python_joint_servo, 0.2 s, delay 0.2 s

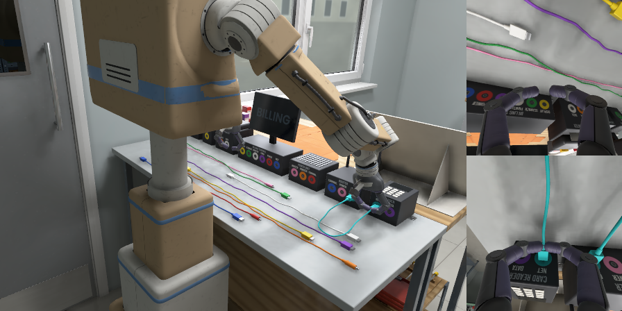R joints 36 31 -40 62 -50 -47 -14, 479 -364 834, 29 -8 -95, 3 100 -8, 1, tips 0 -10 130, 0 8 131. L joints 15 7 -26 93 -23 -96 -19, 405 206 885, 24 18 -96, -40 91 7, 15, tips 0 16 130, 0 -16 130. Torso joints 645. Base. Camera -472 -797 1373, 62 70 -36, 75 -66 2
right.servo_j([0.621, 0.546, -0.691, 1.073, -0.879, -0.825, -0.244])
right.gripper.move(0.001)
right.move_thumb(0.000, -0.010, 0.130)
right.move_index(0.000, 0.008, 0.131)
left.servo_j([0.265, 0.126, -0.458, 1.623, -0.405, -1.669, -0.332])
left.gripper.move(0.015)
left.move_thumb(0.000, 0.016, 0.130)
left.move_index(0.000, -0.016, 0.130)
torso.move(0.645)
base.move(0.000, 0.000, 0.000)

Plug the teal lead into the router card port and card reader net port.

right.servo_j([0.616, 0.550, -0.686, 1.089, -0.890, -0.831, -0.234])
right.move_thumb(0.000, -0.011, 0.129)
right.move_index(0.000, 0.009, 0.129)
left.servo_j([0.262, 0.127, -0.459, 1.627, -0.405, -1.671, -0.331])
